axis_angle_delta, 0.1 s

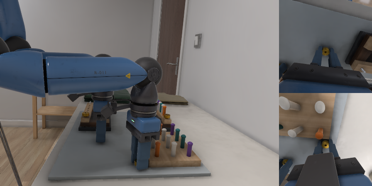R 449 -217 806, 0 0 -100, -1 -100 0, 24. L 395 -39 806, 0 0 -100, 26 97 0, 24. Base. Camera 232 -641 1067, 43 89 -18, 90 -42 7

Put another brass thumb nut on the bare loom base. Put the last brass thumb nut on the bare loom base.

right position: 0.0 0.1 0.7; rotation: -0.01 0.01 1.00 0.5; gripper: 0.0
left position: 0.0 0.0 0.5; gripper: 0.0
base: 0.0 0.0 0.0
